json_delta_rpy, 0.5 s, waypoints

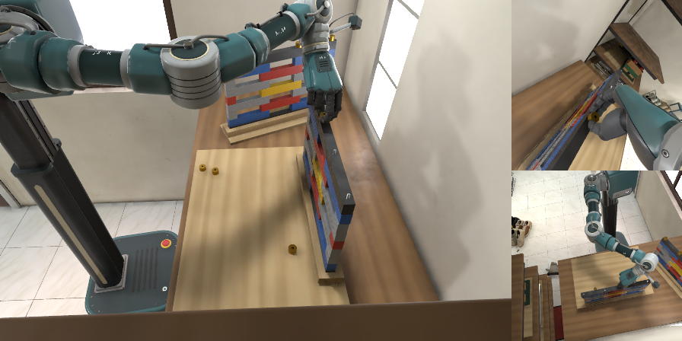R 678 -181 299, 0 0 -100, 7 -100 0, 14, tips 15 33 124, 24 62 125, 6 62 125, -10 42 56, -22 42 51. Base. Camera 417 -797 743, 11 71 -70, 99 -17 -2

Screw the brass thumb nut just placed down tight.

{"arm": {"position": {"x": -1.8, "y": -1.0, "z": 0.0}, "rotation": {"roll": 0.0, "pitch": 0.5, "yaw": 27.9}, "grip": 0.21, "thumb": {"thumb_x": 0.4, "thumb_y": -3.4, "thumb_z": -0.5}, "index": {"index_x": 0.1, "index_y": 2.3, "index_z": 0.2}, "middle": {"middle_x": 0.0, "middle_y": 2.9, "middle_z": -0.6}, "ring": {"ring_x": -0.5, "ring_y": -0.5, "ring_z": 0.6}, "little": {"little_x": 0.7, "little_y": -0.8, "little_z": 0.6}}, "base": {"forward": 0.1, "left": 0.0, "turn_left": 0.0}}
